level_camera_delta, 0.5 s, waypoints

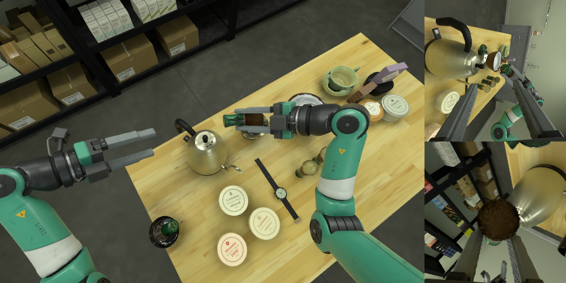R 74 493 254, -79 54 29, 9 57 -81, 34. L -145 444 167, 79 41 46, 25 -89 37, 58. Base. Head -26 69. Camera 736, 0 93 36, 100 0 0

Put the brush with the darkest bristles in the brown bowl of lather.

R370483448439492520484 L500500500 B500500500 E501500
